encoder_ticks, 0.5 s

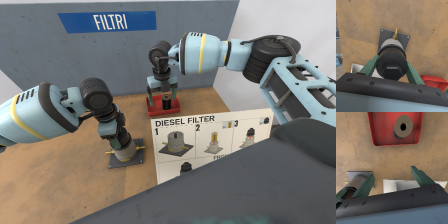R joints 112 30 -101 84 -82 84 -128, 532 -162 180, 0 1 -100, 2 -100 -1, 100. L joints 96 22 -85 101 83 -94 156, 433 58 142, 0 1 -100, 98 -20 0, 72. Torso joints 493. Base. Head -21 47. Camera 121 -29 557, 64 -25 -73, -36 -93 0
3325,2387,899,3008,1120,3004,597,100,3136,2303,1084,3199,2995,978,3828,72,493,0,0,2048,1807,2579

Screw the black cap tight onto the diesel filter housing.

3324,2387,899,3007,1120,3004,596,100,3148,2305,1064,3202,2999,997,3369,62,493,0,0,2048,1807,2579
